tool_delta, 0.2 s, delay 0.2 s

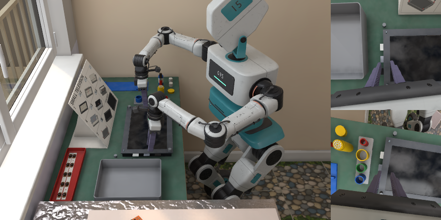R -114 1145 1681, 7 100 1, 1 0 -100, 34. L -78 1144 1327, -14 99 -2, -13 0 99, 34. Base. Camera 1949, 0 58 82, 100 1 0

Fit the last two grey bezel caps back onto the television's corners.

R601507507500512494500 L602508514501520499500 B500500500
